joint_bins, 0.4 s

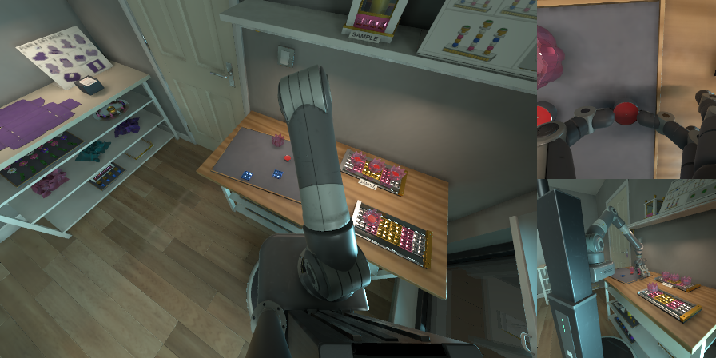R joints -19 48 -33 103 21 47 75, 598 -71 37, -2 -4 -100, -48 -88 5, 29, tips 0 -28 158, 30 106 171, 0 24 160, -30 106 171. Torso joints 770. Camera 9 157 824, 53 0 -85, 1 -100 0

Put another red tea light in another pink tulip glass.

118 124 115 106 115 163 150 24 128 128 128 128 123 130 128 128 128 128 123 130 128
